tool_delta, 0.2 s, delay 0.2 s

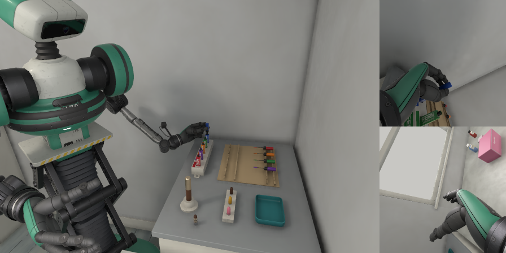R -185 308 327, 97 -17 15, 20 31 -93, 96, tips 15 -12 123, 21 106 124, 4 106 125, -13 107 122, -28 104 102. L 60 501 1074, 94 -26 -24, -24 1 -97, 11, tips 15 -33 125, 24 -59 126, 6 -58 126, -10 -43 56, -22 -42 51. Base. Camera 610, -2 42 91, 100 4 0

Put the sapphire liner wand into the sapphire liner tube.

R500500500 L496500499500500500489t502486496i499508497m500507497r500500500l501501501 B500500500
